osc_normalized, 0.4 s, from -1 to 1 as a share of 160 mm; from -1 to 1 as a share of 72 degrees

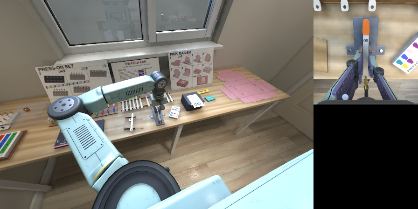R 619 -184 52, 0 0 -100, -9 -100 0, 12. Base. Camera 230 -28 588, 63 -24 -74, -35 -94 0

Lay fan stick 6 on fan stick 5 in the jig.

[0.018, 0.012, 0.188, 0.000, 0.000, 0.000, 0.58, 0.000, 0.000, 0.000]
